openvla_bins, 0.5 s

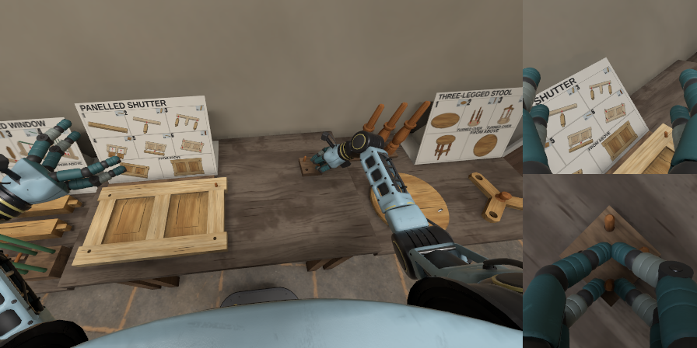R 217 -46 781, -41 19 89, 64 -64 43, 0, tips 19 -5 132, 19 8 132, -19 11 131, -19 -12 131. L -353 -53 418, 52 -66 54, 82 57 -8, 112, tips 19 66 131, 19 -66 131, -19 -66 131, -19 66 131. Base. Camera 677, 0 -56 -83

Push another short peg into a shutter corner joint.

128 120 116 128 128 128 0 128 129 128 128 129 128 128 128 128 128 128 128 128 128 128 128 128 128 255 128 128 128 128 128 128 128 128 128 128 128 128 128 128 128
